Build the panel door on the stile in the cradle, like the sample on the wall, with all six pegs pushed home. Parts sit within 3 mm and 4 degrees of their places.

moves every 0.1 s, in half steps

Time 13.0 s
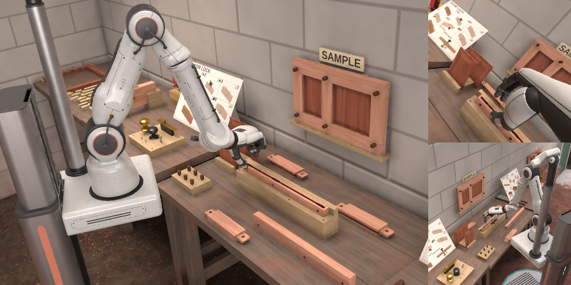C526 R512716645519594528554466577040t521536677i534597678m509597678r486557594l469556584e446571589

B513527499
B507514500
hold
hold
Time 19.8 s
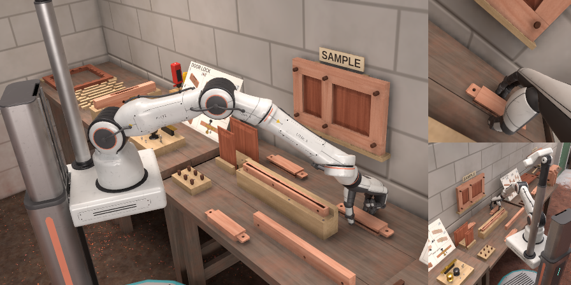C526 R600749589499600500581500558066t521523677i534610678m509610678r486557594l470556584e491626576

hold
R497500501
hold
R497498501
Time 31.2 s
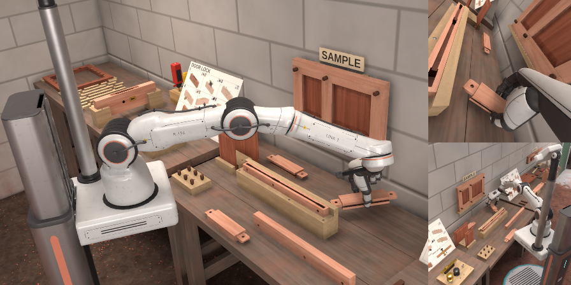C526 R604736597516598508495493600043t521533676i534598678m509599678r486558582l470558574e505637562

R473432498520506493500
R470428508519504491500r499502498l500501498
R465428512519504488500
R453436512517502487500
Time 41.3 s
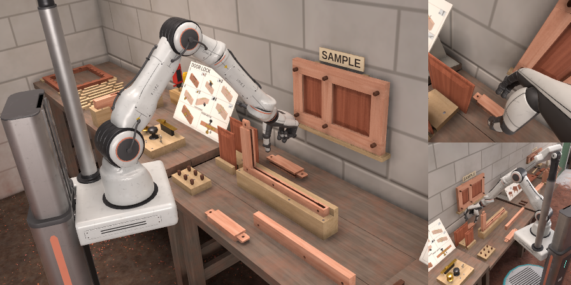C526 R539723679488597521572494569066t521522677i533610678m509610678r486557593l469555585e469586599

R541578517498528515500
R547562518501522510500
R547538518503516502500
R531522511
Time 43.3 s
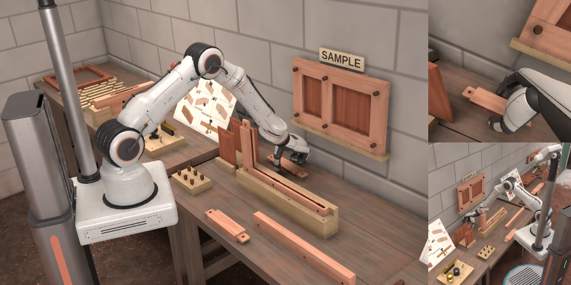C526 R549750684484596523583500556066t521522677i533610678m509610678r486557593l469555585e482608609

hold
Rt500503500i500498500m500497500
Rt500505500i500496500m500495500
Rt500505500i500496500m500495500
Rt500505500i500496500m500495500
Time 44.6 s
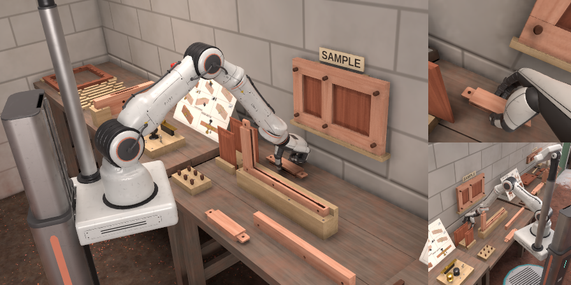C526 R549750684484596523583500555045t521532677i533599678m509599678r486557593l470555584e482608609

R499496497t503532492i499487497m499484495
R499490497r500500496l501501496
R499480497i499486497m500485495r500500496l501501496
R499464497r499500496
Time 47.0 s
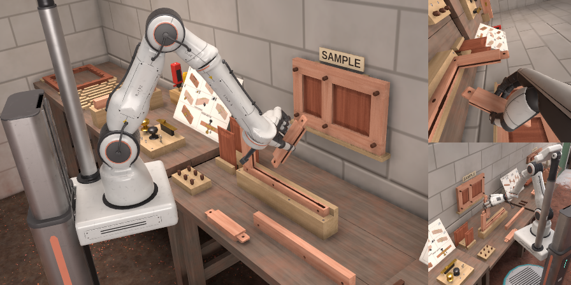C526 R545695632563566540469474592043t522534677i534599678m509598678r486561579l469560572e461572569

R462492471500482461500
R462494471501482459500
R461498472501484459500
R461504475501484459500
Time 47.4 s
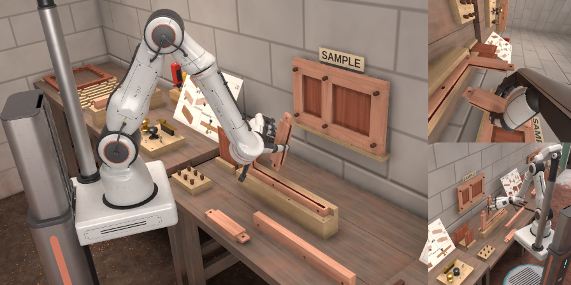C526 R537694627575544549451486586043t522534677i534599678m509598678r486561579l469560572e461572565

R462508478502486462500
R466518483502488464500
R471528486502490469500
R483528493499494481500
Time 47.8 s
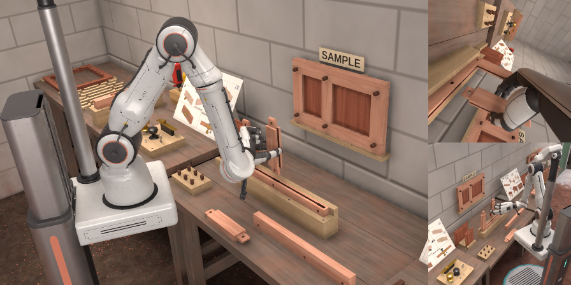C526 R531697623579524556442498582043t522534677i534599678m509598678r486561579l469560572e469577562

R495522497499498495500
hold
R498502499
hold
hold
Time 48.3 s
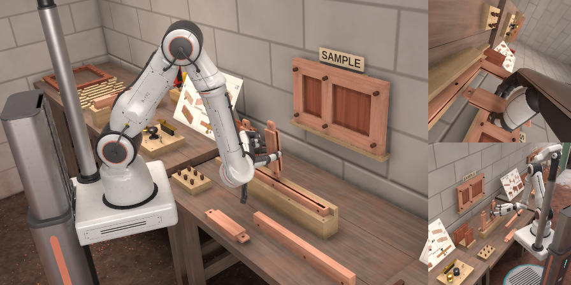C526 R530699623579523556442499581043t522534677i534599678m509598678r486561579l469560572e472580561

R501500498499498502500
R501502498500498504500
R499504497501498503500
R498506499
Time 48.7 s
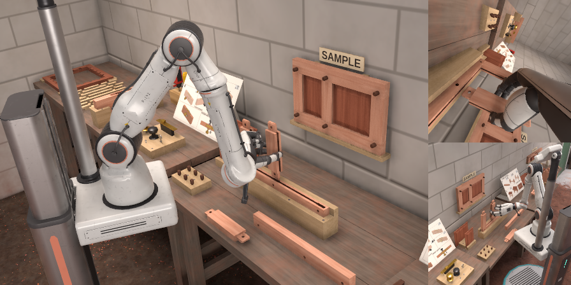C526 R531700623578525557441498581043t522534677i534599678m509598678r486561579l469560572e473580561

R499508497500498500500i498486497
R498512499
R498512499
R498512499
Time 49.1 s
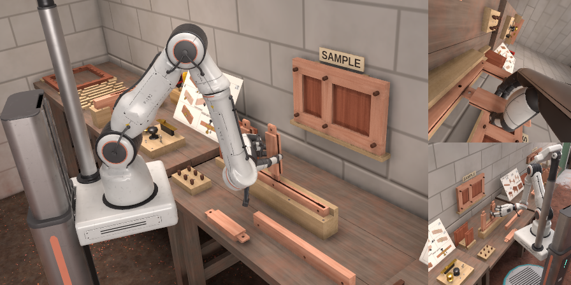C526 R531703623577525558440499580043t521534677i534599678m509598678r486561579l469560572e475582561

R499510497
hold
hold
R500498500
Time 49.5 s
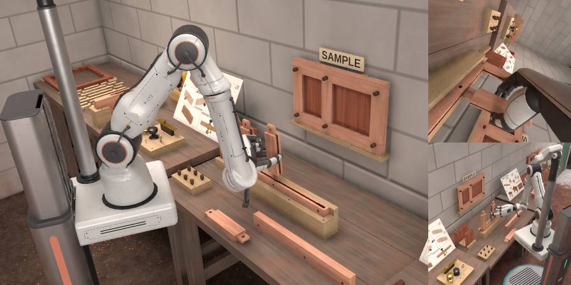C526 R530703623577524559440498580043t519534676i533599678m509599678r486561579l469560572e476583560

R500490500t506530492i498485496
R500484500
R500482500
R498486499
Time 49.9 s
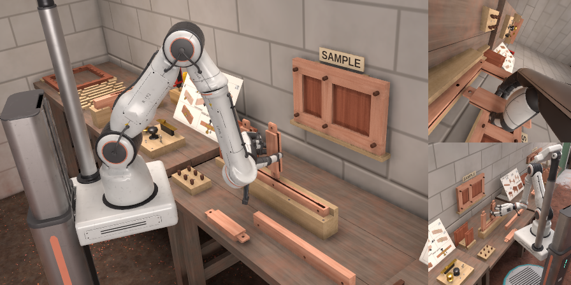C526 R531700623577525558440498580043t522533677i533599678m509598678r486561579l469560572e473580561

R498494499
hold
hold
R497500498498500499500
R498502496497498498500
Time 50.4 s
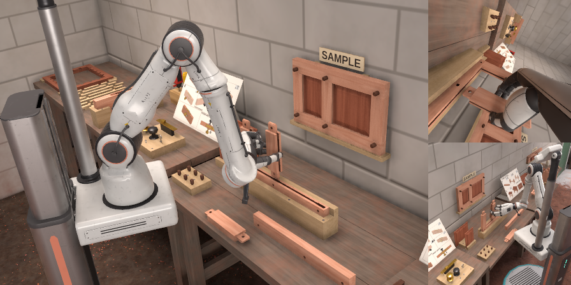C526 R530700623577525558440499580043t523533677i533599678m509598678r486561579l469560572e473580561

R498502496497498498500
R498502499t501531491
R498506499498500499500
R498510499
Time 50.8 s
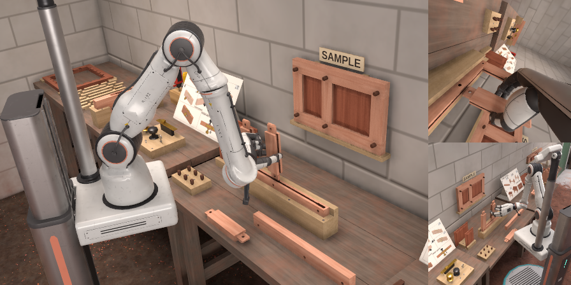C526 R530701623577526558439501580043t522534677i533599678m509598678r486561579l469560572e473580561

R498512499
R498514499
hold
hold
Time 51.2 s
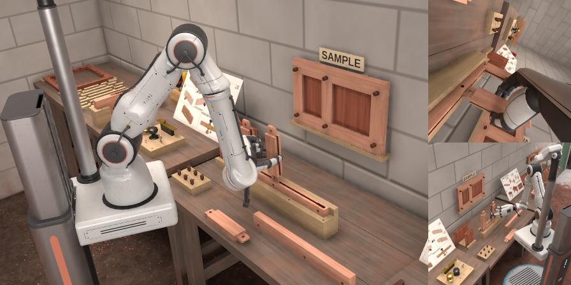C526 R530704623577525558440501580043t521534676i533599678m509598678r486561579l469560572e475582561

hold
hold
R498512499
R498522499
R498528499
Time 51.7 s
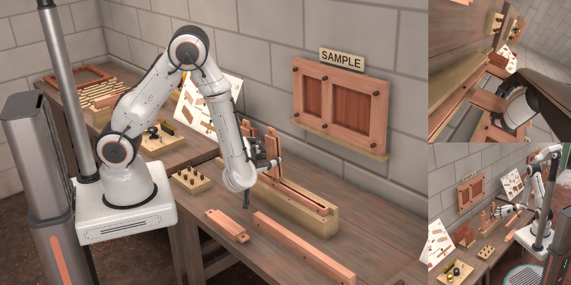C526 R530705623577526558440501580043t521534676i533599678m509598678r486561579l469560572e477584560

R498526499
R498526499t504529492m500484494
R500518500
hold
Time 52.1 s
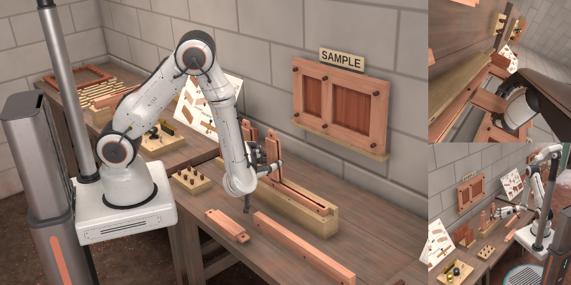C526 R530709623578525558440501580043t518534676i532599678m509599678r486561579l469560572e480587560

R498510499t508530492
hold
hold
R502504501498498503500
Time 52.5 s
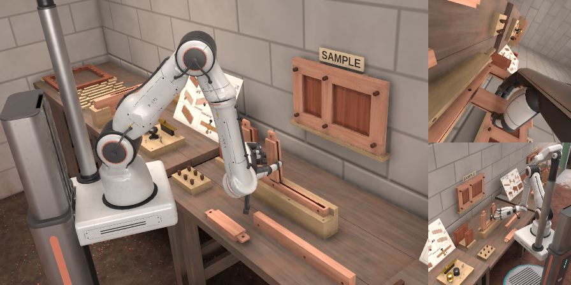C526 R530710623578525558440501580043t518534676i532599678m509598678r486561579l469560572e481587560

R503504502497498505500
R502508501t509530492m499484494
R499506502
R497504501
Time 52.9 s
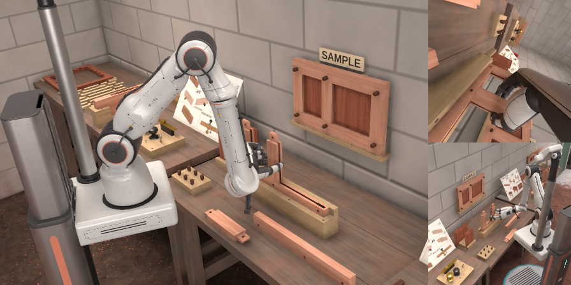C526 R531711623577527558439501580043t520534676i533599678m509598678r486561579l469560572e481587561

R498506499
hold
R498504499
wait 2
Rt504515497i500492498m500492497
R498502499t500501500i500500501m500499500
Rt500499500i500501500m500501500
R498500499t500499500i500502500m500501500
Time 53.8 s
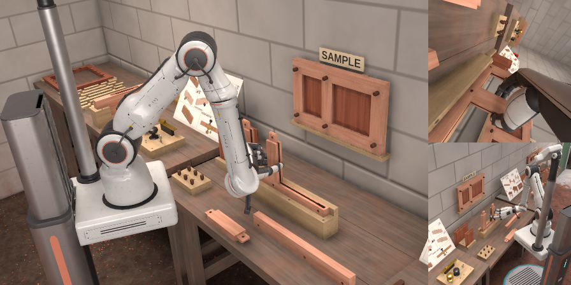C526 R531712623577527558439501580046t519532677i533601678m509599678r486561579l469560572e481588561

R492498493t501499500m500502500
R482498487t501498500i500502500m500502500
R464498474t501491500i500508500m500510499r500497504l501497503
R454496459501504505500t501491500i500509500m500510499r500496505l500498504
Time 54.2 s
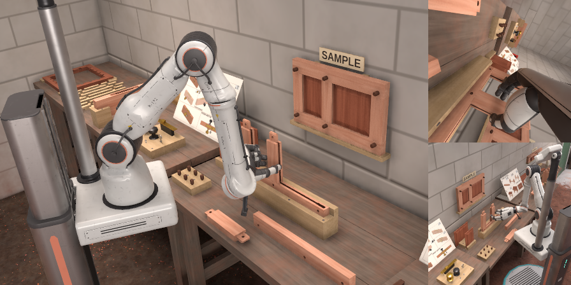C526 R528712621576528558439501579051t519530677i533603678m509602678r486561580l469560573e480587558

R472490442504520521500t501494500i501505500m500507500r500497509l501497508
R498484432507534539500t501498500i501501500r500499506l500500505
R518480434508540546500l501500503
R527480442509542544500t501500500m500499500r500500503l500500502
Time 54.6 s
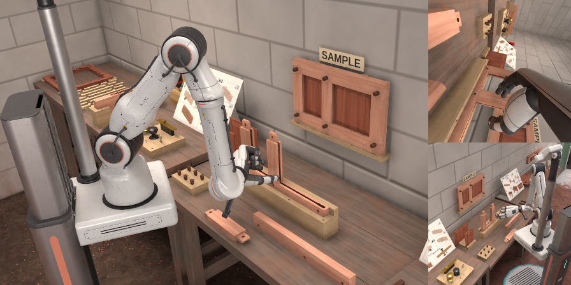C526 R524710608579541546455487588066t520523677i534610678m509611678r486557588l469557580e472580552

R535478449510544543500r500500503l500500502
R539478453511542541500r500500503l500500502
R540476456511544541500r500500503l501500502
R539474458511544541500
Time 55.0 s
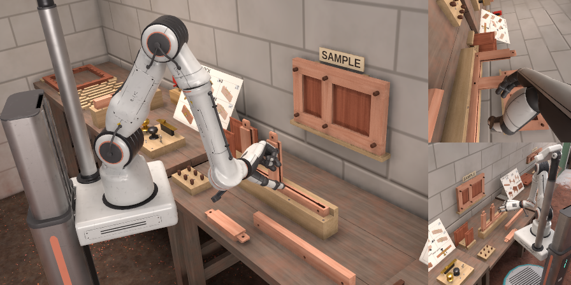C526 R532707596572564526491471595066t521523676i534610678m509610678r486557592l469557582e461572553

R532472461512546539500
R530470460513550538500l500499501
R523472465513550538500
R519470467514552539500
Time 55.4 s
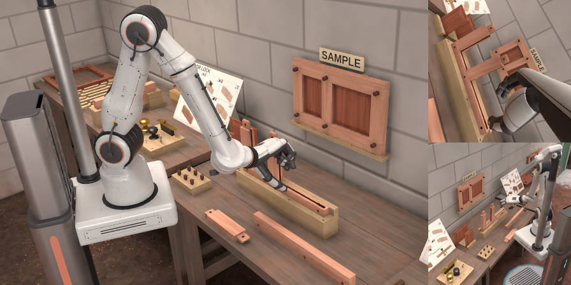C526 R538703586556582510534466587066t521523676i534610678m509610678r486557593l470556584e448566558

R515472470514552536500
R510474471513552533500
R502478476511552529500
R500480479510552527500
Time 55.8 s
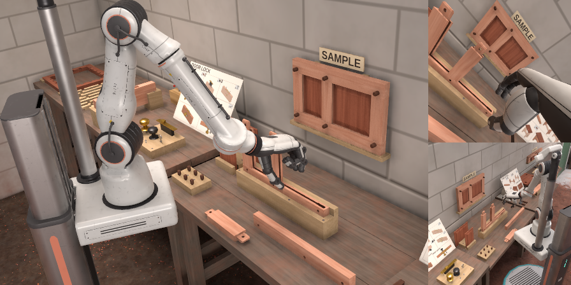C526 R540698579531595502577473558066t521523677i534610678m509610678r486557594l469556584e436562561

R497484482511550525500
R494488483511550525500
R491490483509552524500
R489494487508554521500
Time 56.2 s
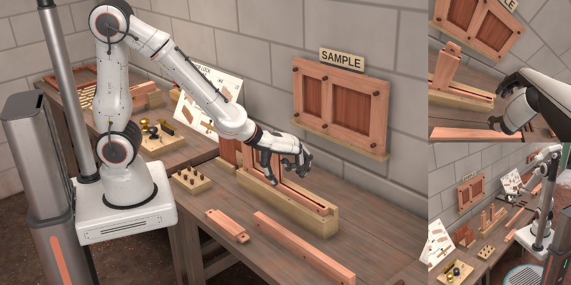C526 R538696575513599503597487522066t521523676i534610678m509610678r486557594l469556584e428561563

R485498489508554521500
R482504492508554521500
R479506492508556518500
R475512495504560516500
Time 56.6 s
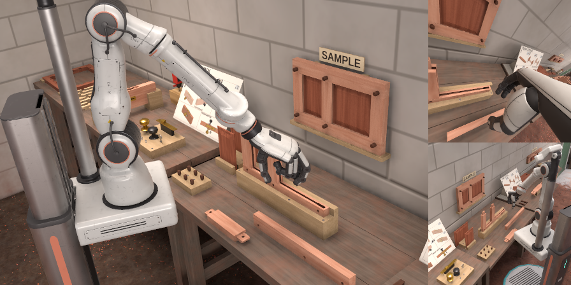C526 R534697574500600508598502480066t521523677i534610678m509610678r486557594l469556584e426560565

R473518498504562514500
R469526501504564514500
R464532502502566513500
R458538505502570513500
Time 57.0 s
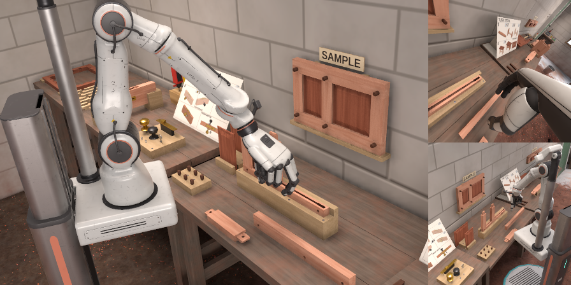C526 R527702574495599513576512436066t521523676i534610678m509610678r486557594l469556584e430561567

R454542508500572512500
R450546510498574511500
R448548514497574510500
R447550515496574507500
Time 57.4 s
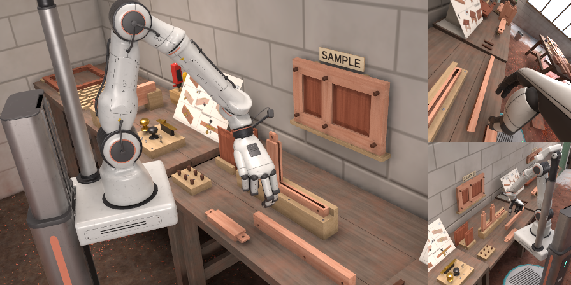C526 R517711576498599515528515405066t521523676i534610678m509610678r486557594l469556584e441564573

R444552516495574509500
R443552518495574509500
R444552520493574508500
R444554520491576507500
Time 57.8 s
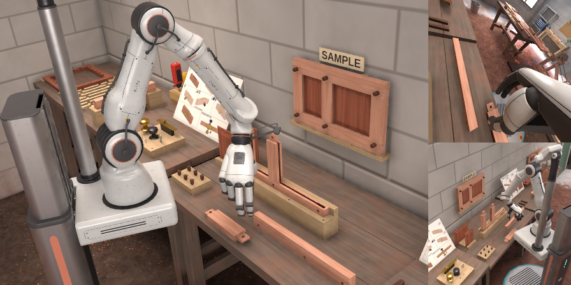C526 R506720579501599511479511403066t521523676i534610678m509610678r486557594l469556584e454570581

R446556522491576507500
R451556520493572508500
R458556517494562506500
R468552511497550505500
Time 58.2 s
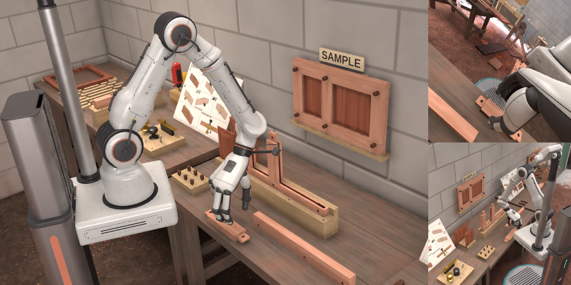C526 R495733583502600501426502433066t521523676i534610678m509610678r486557594l469556584e467579587

R483540506500528504500
R495528501
R498514499
R497504498
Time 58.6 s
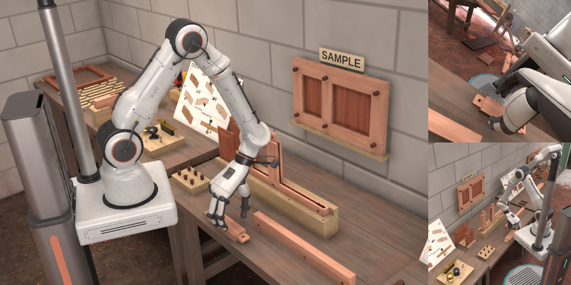C526 R492740584500600499418500443066t521523676i534610678m509610678r486557594l469556584e473584588

hold
R498500499
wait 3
R500500500
hold
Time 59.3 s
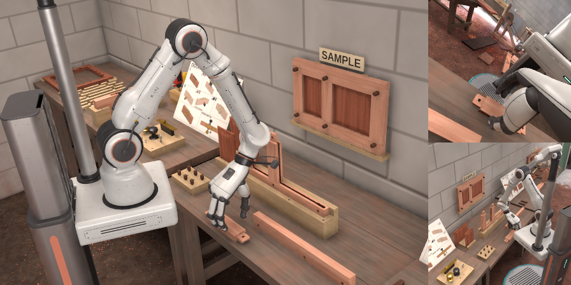C526 R492740584500600500418500442066t521523677i534610678m509610678r486557594l469556584e473584588

R498500499
hold
hold
R499504497
R499510497
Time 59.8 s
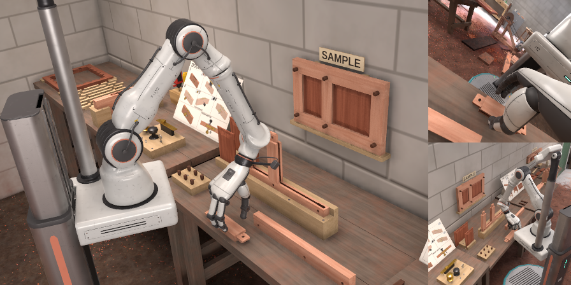C526 R492741584500600500418500442066t521523677i534610678m509610678r486557594l469556584e473584588

R498518499
R500524500
R500528500
R501528498
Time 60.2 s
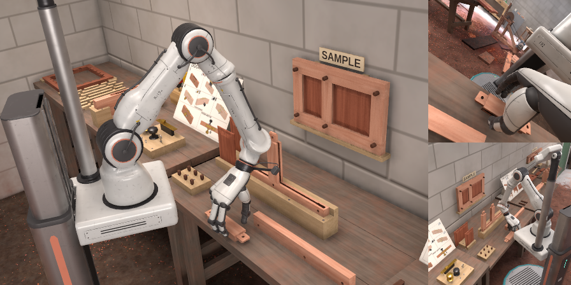C526 R492747584500600500418500442066t521523677i534610678m509610678r486557594l469556584e476588590

R499524497
R498518499
R498510499
hold
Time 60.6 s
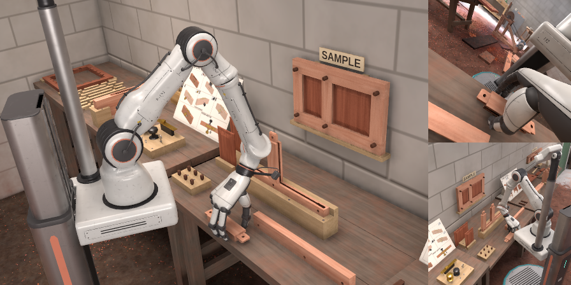C526 R492750584500600500418500442066t521523677i534610678m509610678r486557594l469556584e479591591

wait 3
Rt500505500i500495500m500495500
hold
Rt500505500i500495500m500495500
Rt500504500i500495500m500495500
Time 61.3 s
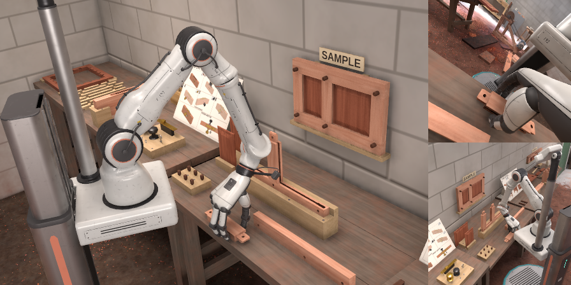C526 R492750584500600500418500442057t521527677i534605678m509606678r486557594l469556584e479591591

Rt500504500i500495500m500495500
Rt500504500i500495500m500495500
Rt500504500i500495500m500494500
Rt500499500i500495500m500494500
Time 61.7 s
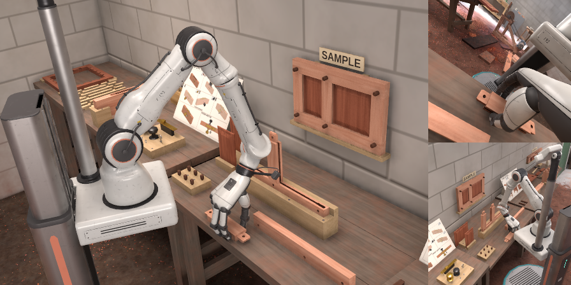C526 R492750584500600500418500442047t521531677i534599678m509600678r486557594l469556584e479591591

Rt500506499i500498499m500497499l501500500
Rt501518496i499494498m499494497r500501496l501501497
Rt502530493i498490497m499490495r500500496l501501496
Rt502530492i498487497m499487495r500500496
